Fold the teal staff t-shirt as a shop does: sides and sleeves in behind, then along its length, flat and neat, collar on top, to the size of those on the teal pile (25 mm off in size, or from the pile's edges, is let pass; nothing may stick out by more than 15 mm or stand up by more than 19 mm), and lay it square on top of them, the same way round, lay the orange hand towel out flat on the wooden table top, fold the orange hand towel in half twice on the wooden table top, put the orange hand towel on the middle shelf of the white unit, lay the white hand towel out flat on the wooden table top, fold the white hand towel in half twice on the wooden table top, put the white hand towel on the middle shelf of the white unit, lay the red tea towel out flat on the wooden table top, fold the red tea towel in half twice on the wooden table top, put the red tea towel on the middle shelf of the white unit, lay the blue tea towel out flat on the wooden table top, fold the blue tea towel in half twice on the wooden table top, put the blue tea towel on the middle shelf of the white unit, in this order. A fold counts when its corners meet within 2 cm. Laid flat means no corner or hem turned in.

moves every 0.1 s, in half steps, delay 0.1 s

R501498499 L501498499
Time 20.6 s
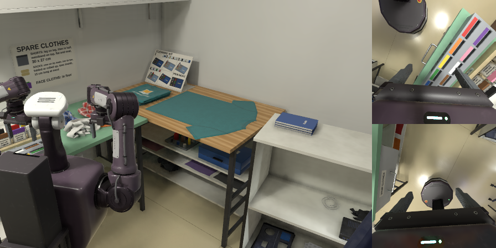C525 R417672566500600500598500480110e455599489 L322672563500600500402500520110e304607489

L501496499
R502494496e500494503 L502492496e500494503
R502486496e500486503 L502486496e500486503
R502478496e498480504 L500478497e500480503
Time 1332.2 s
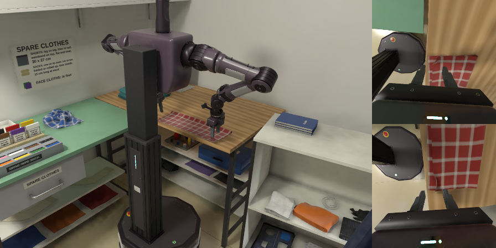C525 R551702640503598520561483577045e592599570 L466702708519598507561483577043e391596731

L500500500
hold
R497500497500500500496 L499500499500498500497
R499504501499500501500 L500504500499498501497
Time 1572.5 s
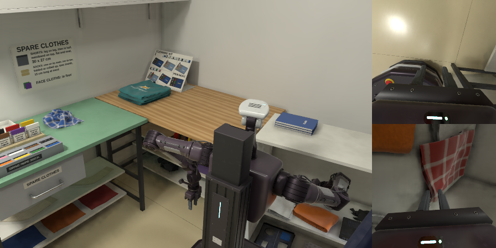C525 R703803645461566564439429536020e689734542 L522817620500600500560500580041e466697610

R517486480
R514474480
R508460479
R503444476
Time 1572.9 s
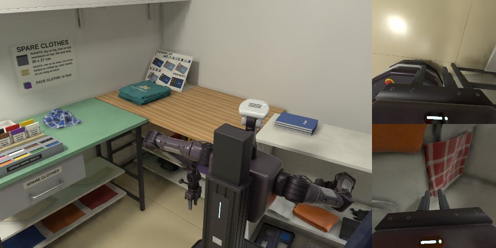C525 R705796640461566564439429536020e692733537 L522817620500600500560500580041e466697610

R500436476
R500442482
R499454487
R498474491
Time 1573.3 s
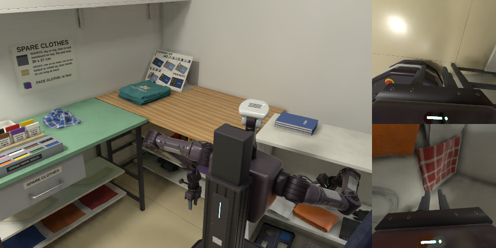C525 R705786637461567564439430536020e695730530 L522817620500600500560500580041e466697610

hold
hold
hold
R501484499502500506500
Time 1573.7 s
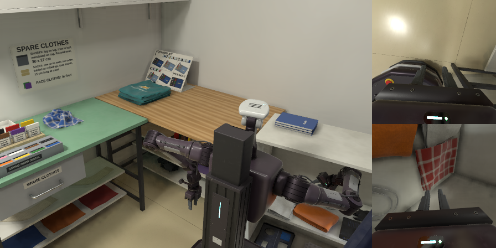C525 R705785637460566564439429536020e695730529 L522817620500600500560500580041e466697610

R501468499506500510500
R502452496509500516500
R503442495513500521500
R503434497514500522500
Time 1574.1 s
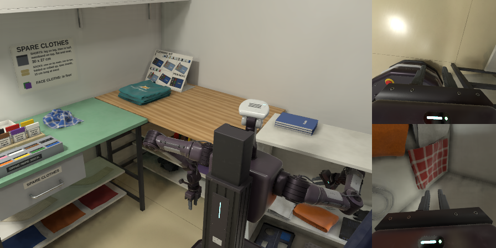C525 R706775636454557568448421531020e696728528 L522817620500600500560500580041e466697610

R500432497513500523500
R500430500514500525500
R500432500516500524500
R499430501514500522500
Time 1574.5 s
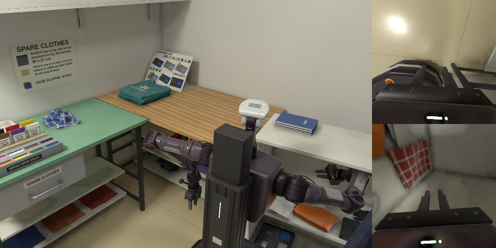C525 R706759637444538574465409521020e696727528 L522817620500600500560500580041e466697610

R499430501514500522500e507484496
R497430503514500522500e509484495
R497432503514500522500
R496444504512498519500
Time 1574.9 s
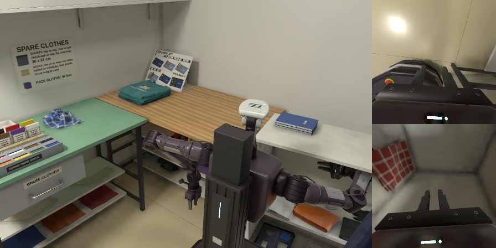C525 R706744637439521577481403511020e697724527 L522817620500600500560500580041e466697610

R497460503506498513500
R499476501504500507500
hold
hold
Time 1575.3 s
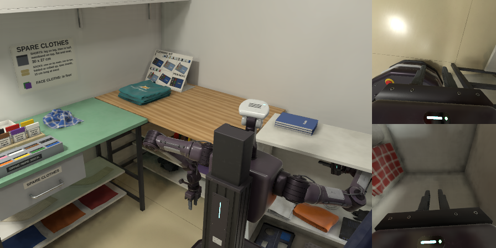C525 R706740638438516577485401509020e697724528 L522817620500600500560500580041e466697610

hold
R499516499499500499500
R500534497499500496500
R502554496499500496500
R502568496498500494500
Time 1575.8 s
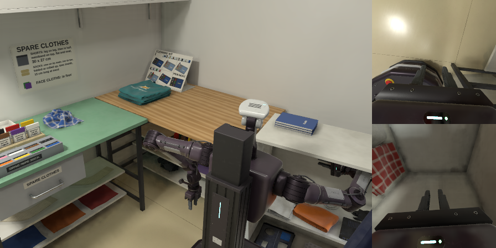C525 R706745638438518577484402509020e697725529 L522817620500600500560500580041e466697610

R502574496496500493500
R502574496496500493500
R503574495496500496500
R503574495496500496500
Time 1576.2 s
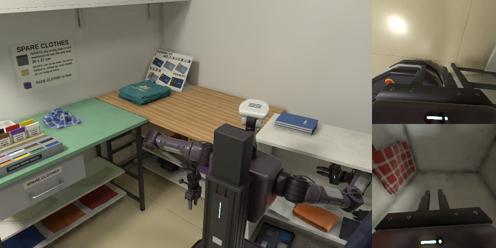C525 R707764637439523576479403512020e696727532 L522817620500600500560500580041e466697610

R502574496496500493500
R502574496496502493500
R502572496498502494500
R503572495498500494500
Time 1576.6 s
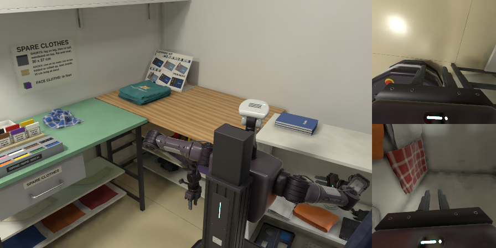C525 R708778636440527576475404515020e693729537 L522817620500600500560500580041e466697610

R503558497498500494500
R501540499496500496500
R499520499
hold
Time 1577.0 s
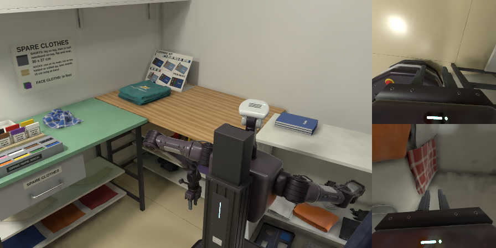C525 R708790636441531575472405517020e691730542 L522817620500600500560500580041e466697610

R499498499
hold
R499494499
R497478500501500501500e501496499
R497460500503500503500e506494492
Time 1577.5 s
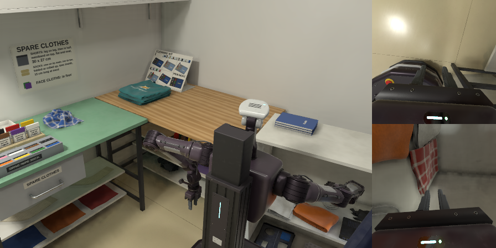C525 R708789636441531575472405517020e691730542 L522817620500600500560500580041e466697610

R496436501504500504500e511492477
R493418501504500507500e513490467
R493410501504500507500
R493412501504500507500
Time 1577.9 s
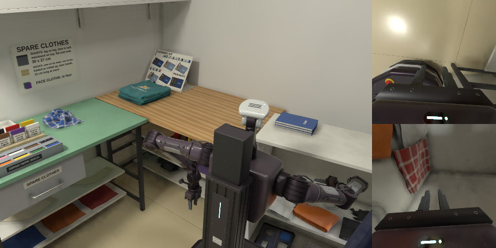C525 R707774637440526576476404514020e694728535 L522817620500600500560500580041e466697610

R493412504504500507500
R493412504505500506500
R494428502504500504500
R494450500504498504500
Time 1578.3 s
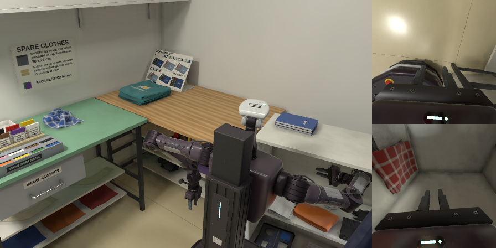C525 R706754638439521577481403512020e696727529 L522817620500600500560500580041e466697610

R497472500
R499490499501500501500
hold
hold
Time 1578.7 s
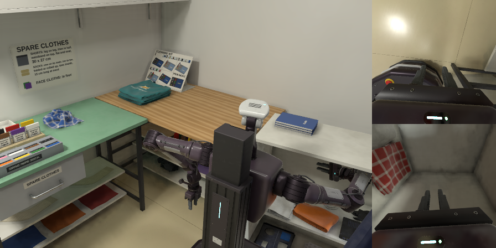C525 R706751638439519577482402511020e696726529 L522817620500600500560500580041e466697610

hold
hold
R497498500
hold
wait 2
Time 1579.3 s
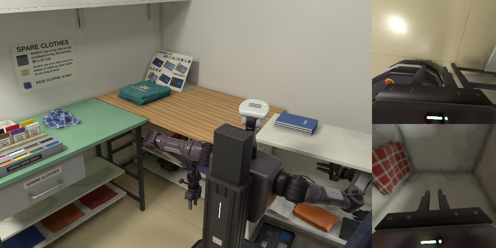C525 R706751638439519577482402510020e696726529 L522817620500600500560500580041e466697610

B498500500
B491502500
B481504500
B471505500
B462507499
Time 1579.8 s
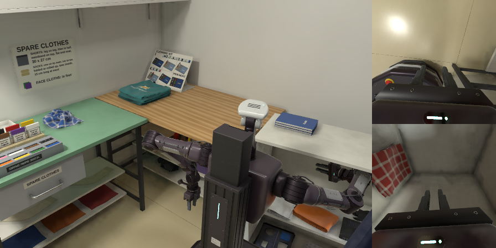C525 R700751633439519576482402510020e691726524 L517817615500600500560501580041e460697605

B454508499
B448510500
B443511500
B439511499
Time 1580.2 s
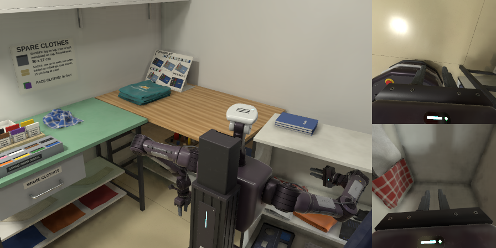C525 R684751617439519577482402510020e674726508 L500817599500600500560500580041e443697589

B435511499
B434512499
B434513499
B436512500
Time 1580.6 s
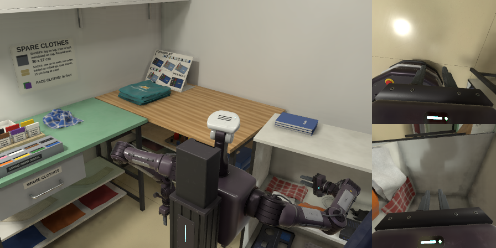C525 R662751597439519577482402510020e652726488 L479817579500600500561500579041e422697570

B439511500
B443510499
B449509499
B456508500
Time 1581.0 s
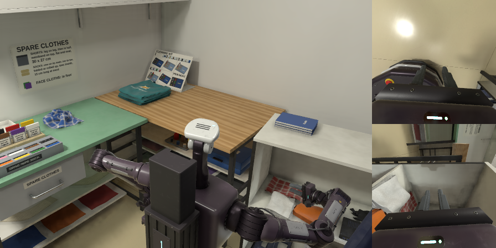C525 R645751581439519577482402510020e633726470 L462817564500600500561500579041e403697553

B464507500
R500500500 B473505499
B483503500
B493501500
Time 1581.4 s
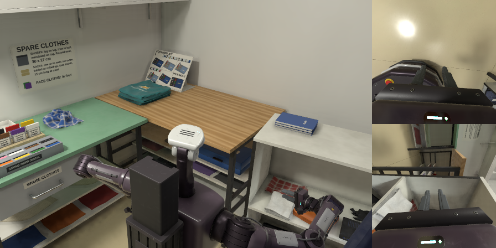C525 R634751570439519577482402510020e624726462 L450817553500600500561500579041e394697544

hold
hold
hold
hold
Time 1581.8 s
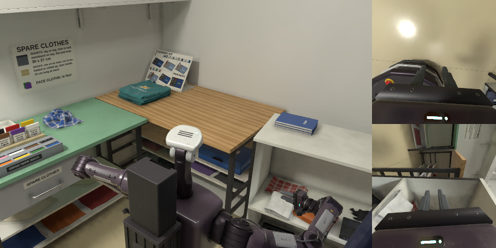C525 R634751570439519577482402511020e624726462 L450817554500600500561500579041e394697544

hold
hold
hold
R499496499 L500496500
R499490499e500492503 L500492500e501494501
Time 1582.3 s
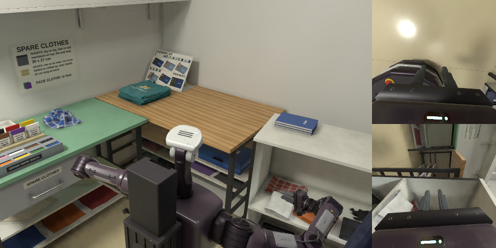C525 R634751570439519577482402511020e624726462 L450817553500600500561500579041e394697544

R499482499e500482503 L499484499e501486504
R499476499e500476503 L499478499e501478504
R499472499e500472503 L500474500e501474504
R499466499e500466503 L500468500e501468504
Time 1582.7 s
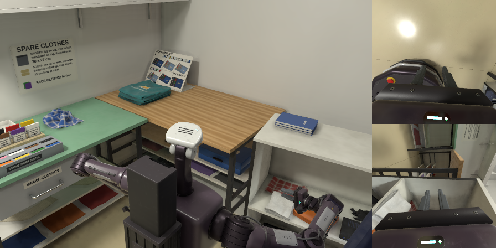C525 R634745570439519577482402511020e624721461 L450811553500600500561500579041e394693544

R499460499e500460503 L499460499e501462501
R499454499e500458503 L499454499e499460499
R497448497e500458503 L499450499e498460494
R497448497e500456503 L500450500e500458497
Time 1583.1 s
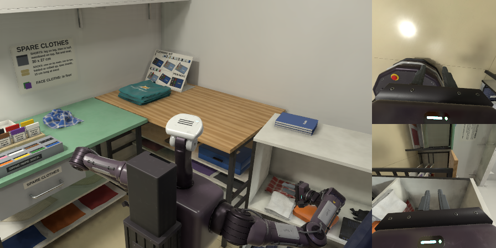C525 R634736570439519577482402511020e624713461 L450802553500600500561500579041e393684543

R499454499e500456503 L499454499e501456504
R499460499e500458503 L500460497e501460504
R499458499e500458503 L501458499e501462501
R499458499e500458503 L500460500e501460504
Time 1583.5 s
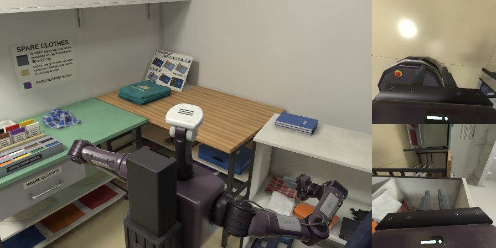C525 R634727570439519577482402511020e624703461 L450793553500600500561500579041e393674542

R499458499e500458503 L499460499e501462504
R499458499e500458503 L499458499e501460501
R499460499e498460504 L499460499e500460503
R499462499e500460506 L499462499e502464506
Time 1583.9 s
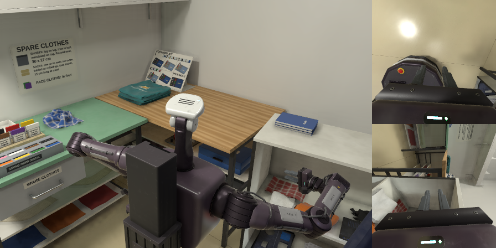C525 R634717570439519577482402511020e624694461 L450783553500600500561500579041e393665542

R499458499e500460503 L500460500e500462503
R499460499e500460503 L500462500e501464504
R499460496e500460503 L499460499e501464501
R497458497e498460504 L499460499e500462503
